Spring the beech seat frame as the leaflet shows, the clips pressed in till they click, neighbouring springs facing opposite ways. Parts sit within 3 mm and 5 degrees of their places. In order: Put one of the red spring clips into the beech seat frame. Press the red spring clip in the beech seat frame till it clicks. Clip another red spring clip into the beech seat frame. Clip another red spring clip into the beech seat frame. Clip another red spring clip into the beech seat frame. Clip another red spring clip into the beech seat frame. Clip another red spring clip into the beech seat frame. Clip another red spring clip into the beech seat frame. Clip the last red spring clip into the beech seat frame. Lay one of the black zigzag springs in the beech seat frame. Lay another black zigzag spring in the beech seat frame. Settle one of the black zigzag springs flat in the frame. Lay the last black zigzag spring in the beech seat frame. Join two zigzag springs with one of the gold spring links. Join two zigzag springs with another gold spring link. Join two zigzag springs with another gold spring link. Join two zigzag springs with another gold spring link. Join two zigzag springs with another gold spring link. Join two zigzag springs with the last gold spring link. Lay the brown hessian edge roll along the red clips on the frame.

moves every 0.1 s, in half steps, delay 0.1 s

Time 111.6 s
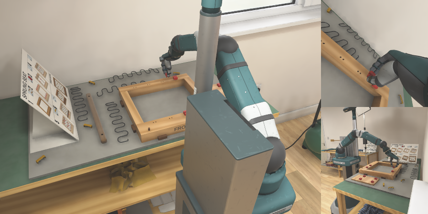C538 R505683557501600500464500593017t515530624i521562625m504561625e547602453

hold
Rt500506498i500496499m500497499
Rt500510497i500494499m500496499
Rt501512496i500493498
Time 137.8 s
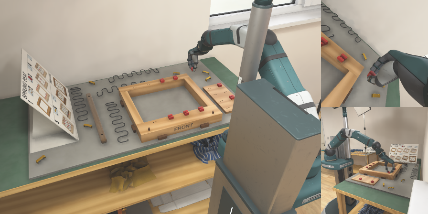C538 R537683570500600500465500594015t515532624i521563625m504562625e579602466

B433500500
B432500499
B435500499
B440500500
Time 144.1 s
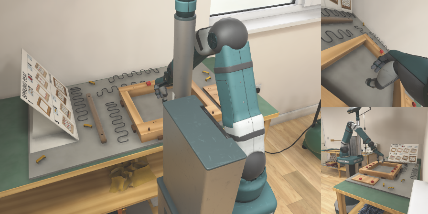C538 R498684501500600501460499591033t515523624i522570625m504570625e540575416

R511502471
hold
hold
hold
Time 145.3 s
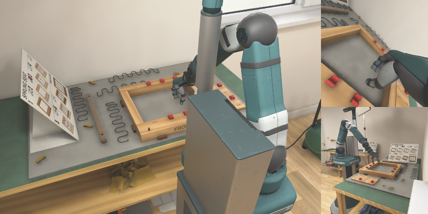C538 R520684503500600500460500591033t515523624i522570625m504570625e559572418

B570500500
B572500500
B571500500
B567500501
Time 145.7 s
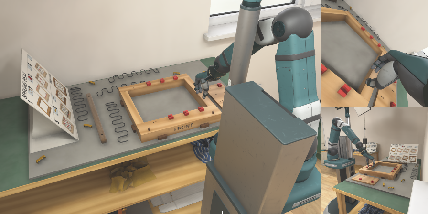C538 R550684515500600500459500591033t515523624i522570625m504570625e592572430

B562500500
B555500500
B547500500
B536500501
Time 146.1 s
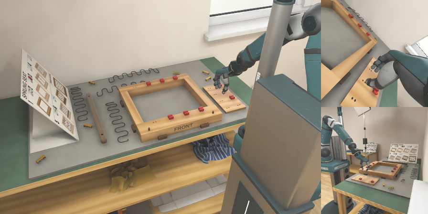C538 R570684522500600500459500591033t515523624i522570625m504570625e609572437

B525500501
B513500500
hold
hold
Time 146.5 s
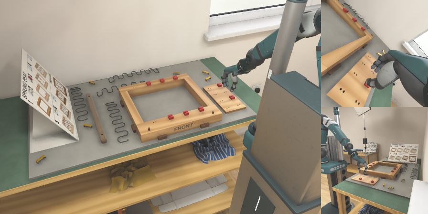C538 R578684526500600500459500591033t515523624i522570625m504570625e619572441

hold
hold
hold
hold
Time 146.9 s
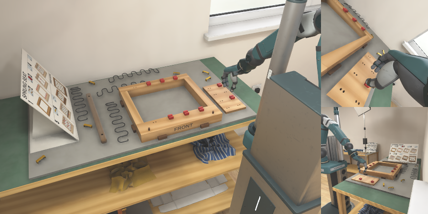C538 R578684525500600500459500591033t515523624i522570625m504570625e619572441

R512518503500502500500
R524536507500506500500
R531550510500508500500
R529554511500506500500
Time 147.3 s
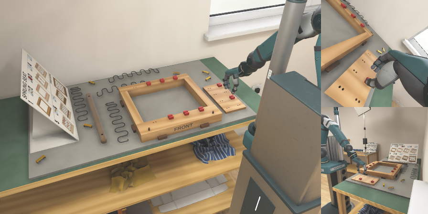C538 R581689526500600500462500592033t515523624i522570625m504570625e619573443

R518550505
R510540502
R504522500
hold
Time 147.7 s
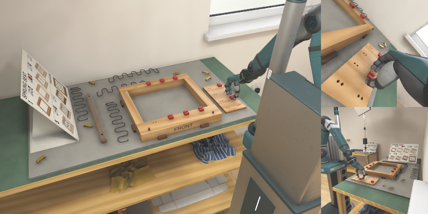C538 R584698527500600500464500593033t515523624i522570625m504570625e618577450

hold
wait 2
Rt500504500i500492500m500495500
hold
Rt500504500i500497500
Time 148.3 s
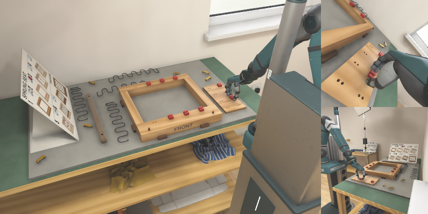C538 R584699527500600500464500593028t515524624i522567625m504568625e617577451

Rt500504500i500497500m500495500
hold
Rt500503500
Rt500501500i500501500m500500501
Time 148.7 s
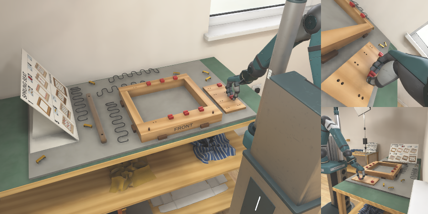C538 R584699527500600500464500593019t515529624i522563625m504563625e617577451

R500500500t500503499i499498499m500499499
Rt501509497i499494498m500497498
Rt501514496i499491497m500495497
R500490500
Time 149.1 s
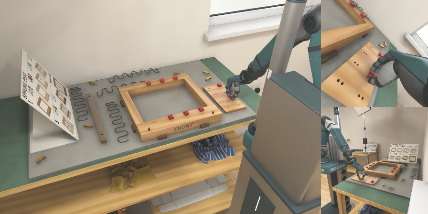C538 R584699527500600500464500593016t516531623i521562625m504562625e617577451

R500474500i500492498m500496499
R502454496i500491498
R505438490m500495499
R512438469
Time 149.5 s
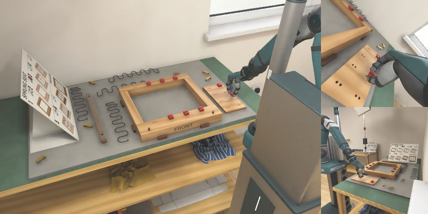C538 R584692527500600500464500593015t516532623i521562625m504562625e619575448

R523454441500500500500
R526472429
R523484439t500511497i499492497
R514492461t500510498i499493498m501496499
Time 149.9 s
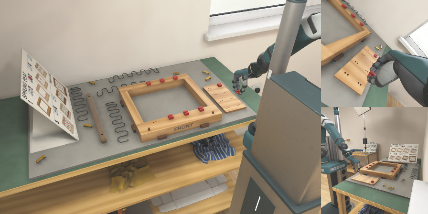C538 R588684516500600501464499593015t516531623i521561625m504562625e624569434

R507498482t500509498m501497499
Ri500494498
Rt501509498m500497499
Rt500507498i500495499
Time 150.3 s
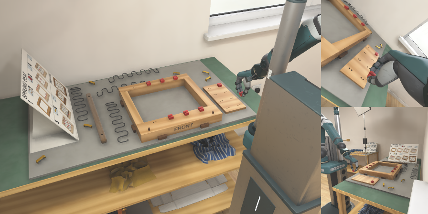C538 R590683512500600500464500593016t515531624i521561625m505562625e626568429

Ri500496499m500498499 B498500500
Rt500506498 B492500500
Ri500497499 B482500500
B471500500
